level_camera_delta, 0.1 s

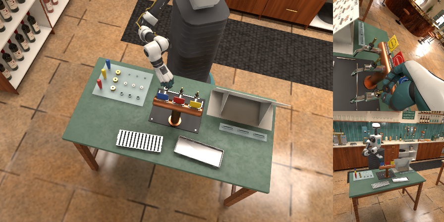R 77 1286 823, 3 100 -3, 66 -4 -75, 14, tips 15 32 124, 24 62 125, 6 61 125, -10 42 58, -22 41 53. Base. Camera 1552, 5 89 45, 100 -6 0

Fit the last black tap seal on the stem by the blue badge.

R500506501500500500486t501504499i500496499m500498499r500500500l500500500 B500500500
